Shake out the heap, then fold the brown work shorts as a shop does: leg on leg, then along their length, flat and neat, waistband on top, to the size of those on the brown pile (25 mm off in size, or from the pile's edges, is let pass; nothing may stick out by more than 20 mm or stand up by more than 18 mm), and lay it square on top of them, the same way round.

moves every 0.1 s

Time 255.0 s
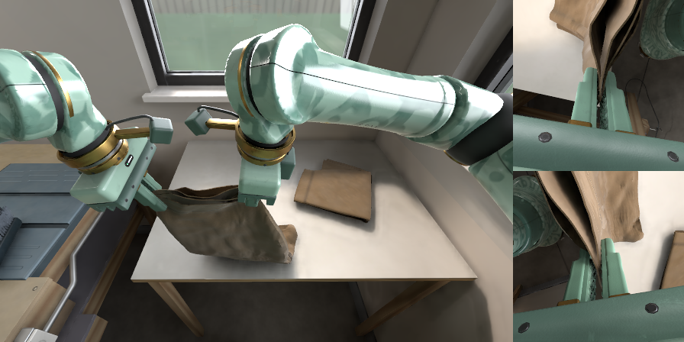C542 R496571307488598518504483598008e573536305 L459574307523596515496517401005e377537278 E500542

hold
hold
hold
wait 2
R502502500497497503500 L502498495498496503500
R504505501495494505500 L504497491496493506500
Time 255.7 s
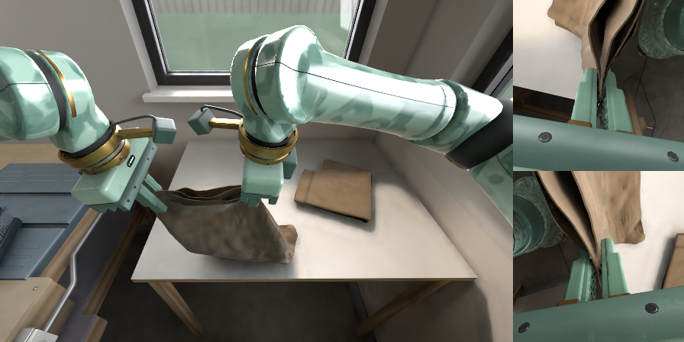C542 R496571307485598515502485599008e574537305 L459574306520597514499515401005e379536279 E500542

R506507502494492507500 L506496490495492507500
R506506502494492506500 L506496491495492507500
R503503500496495504500 L503497494496494504500
hold
hold
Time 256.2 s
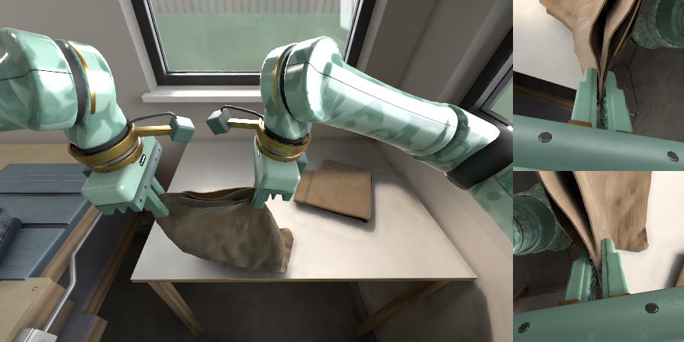C542 R498573308477597507494492599008e578546304 L461573303512599510507509401005e383530283 E500542

L499500499500500500500
hold
hold
hold
hold
hold
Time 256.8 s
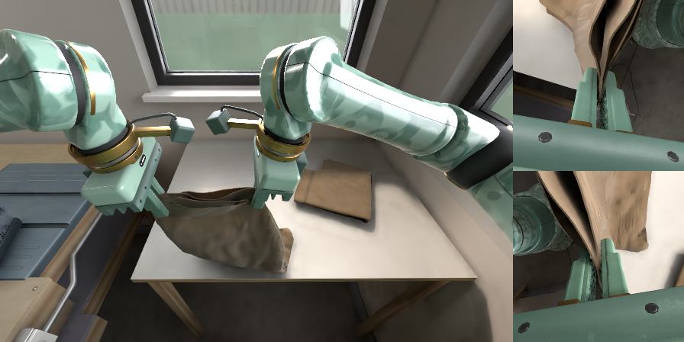C542 R498573308477597507494492599008e579546304 L461573303512599510507509401005e383530283 E500542

hold
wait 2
R501500499 L501499499
R507499499500500499500 L506499499500500499500
R513498499 L512500499
R516498499501500498500 L515501500500501499500
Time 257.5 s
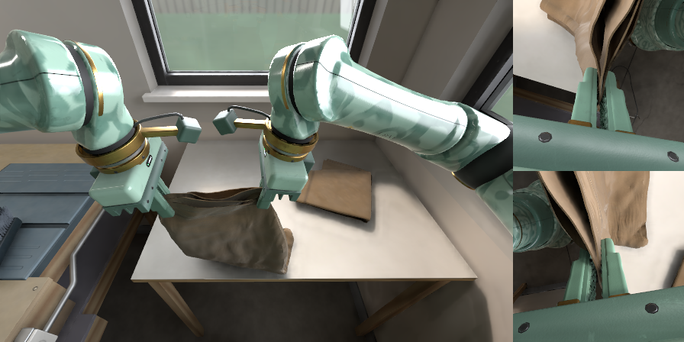C542 R501573307478597507494492599008e581545303 L464573303513599510507509401005e385530285 E500542

R516498499 L516501500500501498500
R516498498500500498500 L515501499
R516498498500500498500 L515500499500500498500
R516498499500500498500 L515500499500501498500
R515498499500500498500e509501496 L515501499500501498500
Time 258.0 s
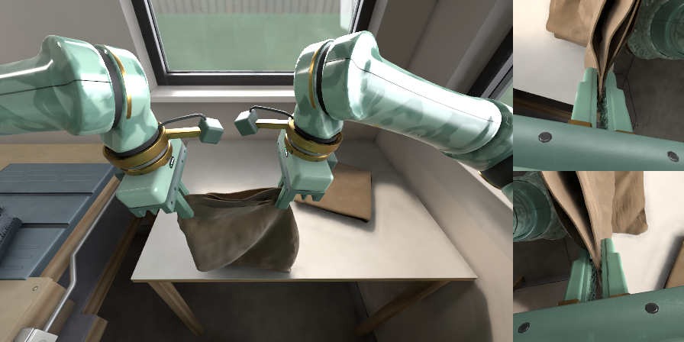C542 R509573307482598508494491599008e588543301 L472574303516598510505509401005e390530290 E500542

R510498499e506501497 L509501499
L503500500
hold
hold
hold
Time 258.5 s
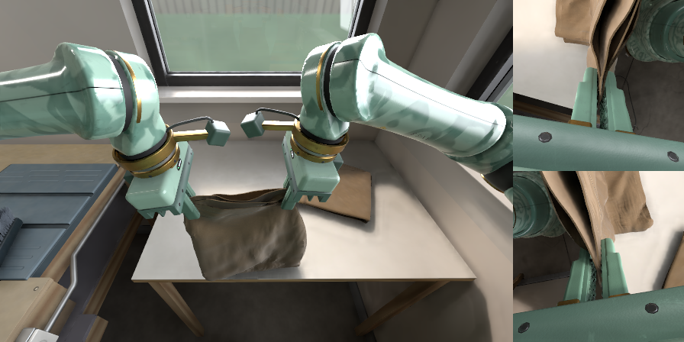C542 R511573307482598508494491599008e589544301 L474575303517598510505509401005e392531291 E500542

hold
hold
R500499500
hold
hold
hold
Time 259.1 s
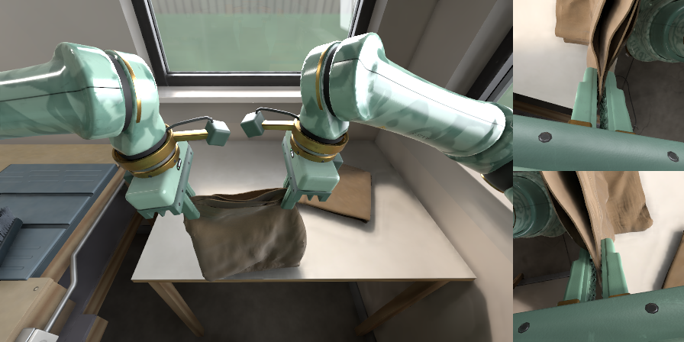C542 R511573307482598508494491599008e589544301 L474575303517598510505509401005e392531291 E500542

hold
R499491510502501499500 L498492511503500499500e498503499
R497483521505502499500 L495484522505501499500
R495479526507502499500 L494480528506501499500
R494478527507502499500 L494480529507501499500
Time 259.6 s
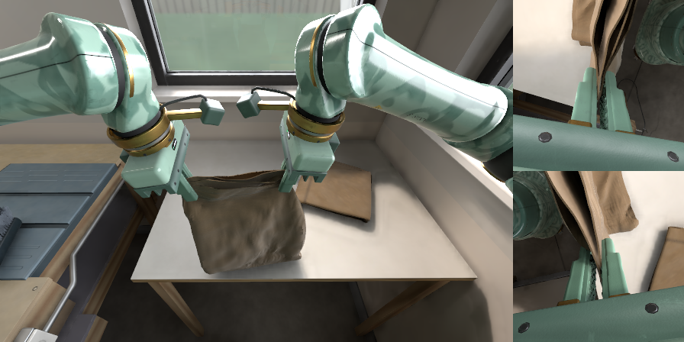C542 R510567314484598514495485599008e587539301 L472569310518597515504514401005e391530290 E500542

R495478526507502499500 L495481528507501499500
R496478526507502499500 L495480528507501499500
R496479526507502499500 L495480528507502499500
R495479526507501499500 L495480528507502499500
R496479526506501500500e487494503 L495480527506501500500
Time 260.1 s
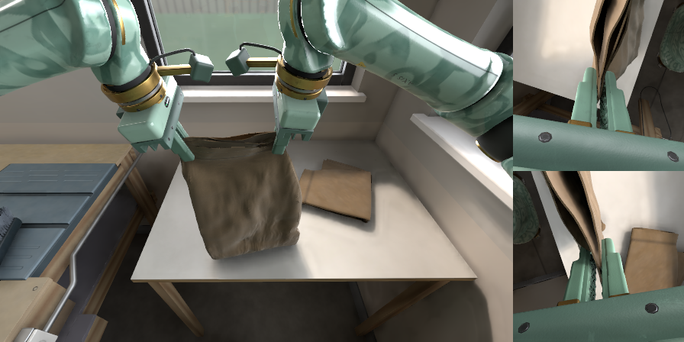C542 R507557328486596525498474597008e581532303 L470559326521594526502526403005e391528290 E500542

R496478526506501500500 L495479526506500500500
R497479526505501500500 L496479526506500500500
R497479526505500500500 L496479526506500499500
R496479526506500500500 L496479526505500499500
R496479526506500499500 L495479526505500500500
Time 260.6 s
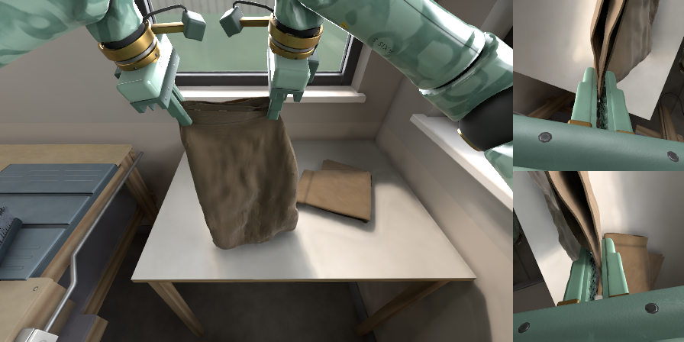C542 R505546342486593533499466594008e574529304 L467549340522592534502534406005e394526291 E500542

R497478526506500499500 L495478526506500500500
R497479525505500499500e483496501 L496479526506500500500
R498486522504500500500e484500502 L497486523
R499493519e489503501 L498493519502499500500
R500496518502501500500e490503501 L499496518
